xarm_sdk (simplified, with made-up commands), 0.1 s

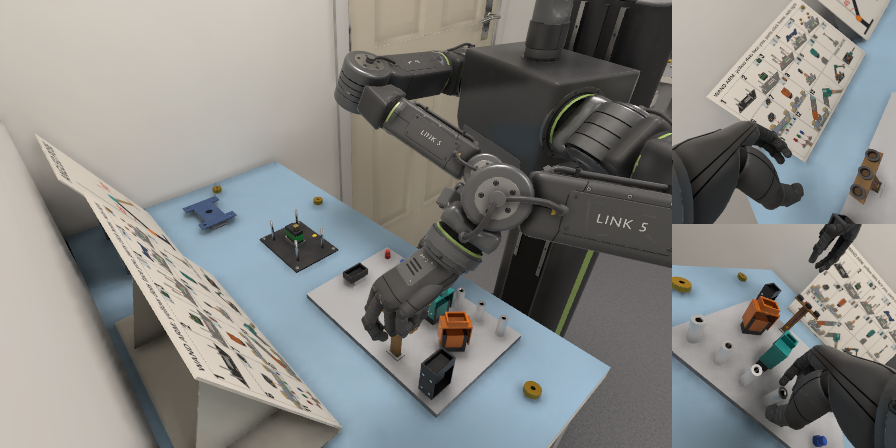R 309 173 34, 0 0 -100, 93 38 0, 17, tips 13 19 105, 13 60 105, 5 36 62, -9 34 56, -18 33 50. L 474 338 153, 0 0 -100, -100 1 0, 33, tips 13 -16 104, 20 -62 105, 6 -62 106, -8 -34 55, -18 -33 50. Base. Camera 634 656 557, -21 -79 -57, -96 29 -4
right.set_servo_cartesian([308.7, 173.4, 33.7, -179.9, 0.1, 112.3])
right.set_gripper_position(175)
right.move_thumb(12.7, 18.8, 104.9)
right.move_index(13.1, 59.6, 105.2)
right.move_middle(5.1, 36.5, 62.3)
right.move_ring(-8.6, 33.9, 55.7)
right.move_little(-18.2, 33.4, 50.2)
left.set_servo_cartesian([473.6, 338.0, 152.7, 179.9, 0.3, -90.3])
left.set_gripper_position(344)
left.move_thumb(12.8, -16.3, 104.0)
left.move_index(19.7, -61.5, 105.5)
left.move_middle(5.6, -61.6, 105.6)
left.move_ring(-8.5, -33.9, 55.4)
left.move_little(-18.1, -33.0, 49.7)
base.move(0.0, 0.0, 0.0)

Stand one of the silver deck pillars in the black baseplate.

right.set_servo_cartesian([308.6, 173.3, 33.3, -179.9, 0.1, 112.3])
right.set_gripper_position(158)
right.move_thumb(12.7, 22.3, 104.4)
right.move_index(13.0, 57.6, 105.1)
right.move_middle(5.0, 37.2, 62.4)
right.move_ring(-8.7, 33.2, 55.1)
right.move_little(-18.0, 33.4, 50.3)
left.set_servo_cartesian([473.7, 338.1, 152.5, 179.9, 0.3, -90.3])
left.move_thumb(12.9, -16.3, 104.1)
left.move_index(19.5, -61.6, 105.6)
left.move_ring(-8.5, -33.9, 55.7)
left.move_little(-17.5, -33.1, 49.0)
base.move(0.1, 0.0, 0.0)
